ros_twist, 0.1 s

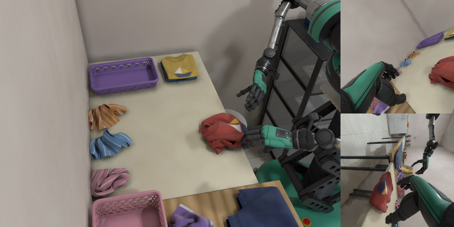R 387 -161 854, 76 12 -64, -4 99 14, 92, tips 15 -6 124, 21 101 125, 4 100 125, -13 100 122, -28 100 105. L 489 144 947, 44 -25 -86, -75 43 -51, 54, tips 15 -13 125, 21 -81 125, 4 -81 125, -13 -82 122, -27 -84 110. Base. Camera 900 777 1772, -15 -70 -69, -98 20 0

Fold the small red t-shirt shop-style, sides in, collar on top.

right_twist: {linear: {x: 0.008, y: -0.001, z: 0.001}, angular: {x: 0.53, y: 0.08, z: -0.33}}
right_gripper: {position: 0.093}
right_thumb: {thumb_x: -0.001, thumb_y: -0.011, thumb_z: 0.000}
right_index: {index_x: 0.000, index_y: 0.000, index_z: 0.000}
right_middle: {middle_x: 0.000, middle_y: 0.000, middle_z: 0.000}
right_ring: {ring_x: 0.000, ring_y: 0.000, ring_z: 0.000}
right_little: {little_x: 0.000, little_y: 0.000, little_z: 0.000}
left_twist: {linear: {x: -0.042, y: -0.057, z: -0.043}, angular: {x: -0.12, y: -0.23, z: 0.09}}
left_gripper: {position: 0.060}
left_thumb: {thumb_x: -0.002, thumb_y: 0.011, thumb_z: 0.000}
left_index: {index_x: 0.000, index_y: -0.012, index_z: 0.000}
left_middle: {middle_x: 0.000, middle_y: -0.013, middle_z: 0.000}
left_ring: {ring_x: 0.000, ring_y: -0.012, ring_z: 0.000}
left_little: {little_x: -0.001, little_y: -0.015, little_z: 0.000}
cmd_vel: {linear: {x: 0.000, y: 0.000}, angular: {z: 0.00}}
